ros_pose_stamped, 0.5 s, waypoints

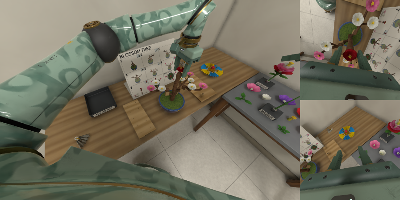R 657 -455 349, 73 19 -66, 25 -97 -1, 49. L 553 -25 282, -1 0 -100, 71 70 0, 46. Base. Head 14 54. Camera 153 18 581, 56 14 -81, 24 -97 0
right_pose: {position: {x: 0.6570, y: -0.4550, z: 0.3493}, orientation: {x: -0.904, y: -0.112, z: -0.408, w: 0.055}}
right_gripper: {position: 0.0490}
left_pose: {position: {x: 0.5533, y: -0.0248, z: 0.2824}, orientation: {x: -0.385, y: -0.923, z: 0.001, w: 0.004}}
left_gripper: {position: 0.0460}
base: {forward: 0.0000, left: 0.0000, turn_left: 0.000}
head: {pan: 0.247, tilt: 0.950}

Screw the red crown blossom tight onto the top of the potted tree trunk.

right_pose: {position: {x: 0.6571, y: -0.4551, z: 0.3491}, orientation: {x: -0.904, y: -0.112, z: -0.408, w: 0.055}}
left_pose: {position: {x: 0.5540, y: -0.0251, z: 0.2828}, orientation: {x: -0.303, y: -0.953, z: 0.001, w: 0.004}}
